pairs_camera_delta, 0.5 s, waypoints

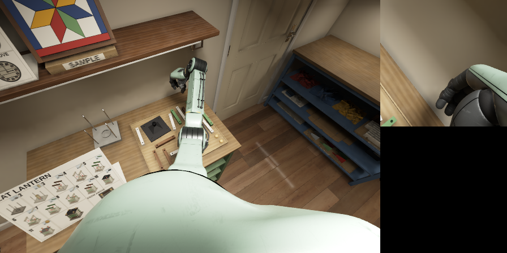R -66 -228 949, 1 45 89, -71 -62 32, 34, tips 19 30 149, 31 83 150, 8 82 150, -13 48 80. Base. Camera 899, 0 -55 -83

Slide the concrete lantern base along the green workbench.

position x=-138 y=+42 z=-17 rotation rx=+3.1 ry=-6.4 rz=-8.1 grip=+1 thumb thumb_x=+0 thumb_y=-1 thumb_z=+0 index index_x=+0 index_y=+0 index_z=+0 middle middle_x=+0 middle_y=+1 middle_z=+0 ring ring_x=+0 ring_y=+0 ring_z=+0 | base forward=+0 left=+0 turn_left=+0.0
